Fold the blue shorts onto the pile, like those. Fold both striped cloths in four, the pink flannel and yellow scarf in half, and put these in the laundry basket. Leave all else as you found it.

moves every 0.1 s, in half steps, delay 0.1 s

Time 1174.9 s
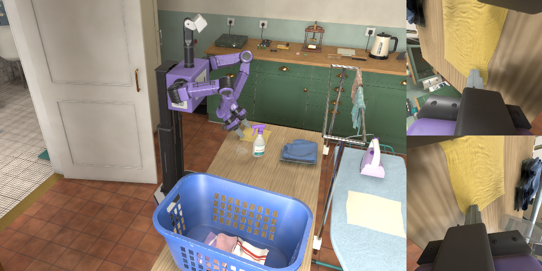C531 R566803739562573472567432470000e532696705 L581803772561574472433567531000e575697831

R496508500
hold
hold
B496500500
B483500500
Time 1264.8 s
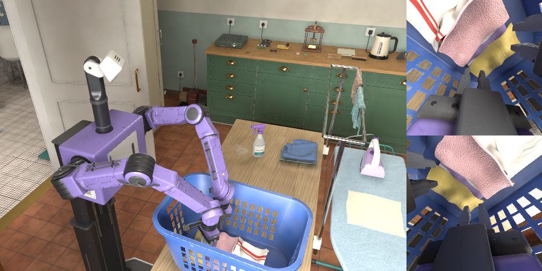C531 R501778492491599507548510413021e447665475 L512778518489599502403490480021e493668575

hold
hold
hold
L501500498
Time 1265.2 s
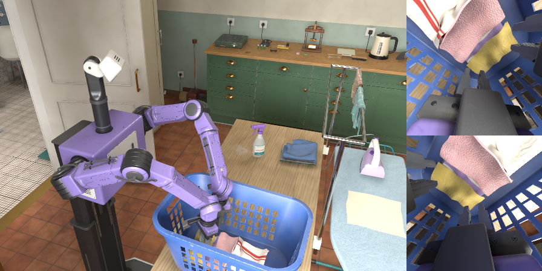C531 R500776492492599507548510413021e446663475 L512776518489599502403490480021e493667576

hold
L498498499
L498498499
hold
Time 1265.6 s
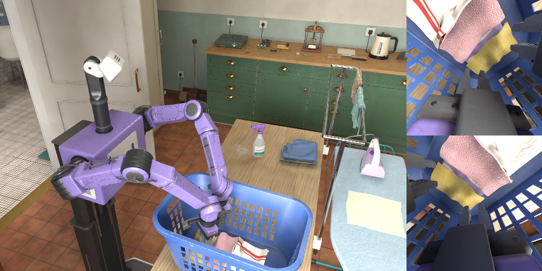C531 R500776493492599507548510413021e446663475 L512776518489599502403490480021e493667576

hold
R498474499 L500474500
R496446500499500497503 L498446504499500497503
R494424499 L496426505
